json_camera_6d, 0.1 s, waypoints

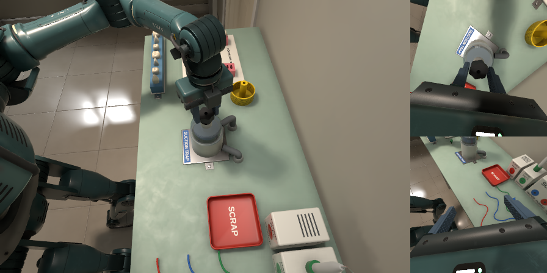R -158 288 354, 44 -27 85, 90 12 -43, 110. L 2 -56 559, 3 50 86, 89 -40 21, 41. Base. Camera 609, -2 -51 -86
{"right": {"position": [-0.158, 0.288, 0.354], "rotation": [-0.013, -0.955, -0.298, 0.896, 0.121, -0.427], "gripper": 0.110}, "left": {"position": [0.002, -0.056, 0.559], "rotation": [-0.453, -0.764, 0.459, 0.891, -0.403, 0.208], "gripper": 0.041}, "base": [0.000, 0.000, 0.000]}

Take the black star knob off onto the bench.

{"right": {"position": [-0.158, 0.288, 0.354], "rotation": [-0.013, -0.954, -0.298, 0.896, 0.121, -0.427], "gripper": 0.110}, "left": {"position": [0.002, -0.056, 0.557], "rotation": [-0.439, -0.768, 0.466, 0.898, -0.389, 0.206], "gripper": 0.031}, "base": [0.000, 0.000, 0.000]}
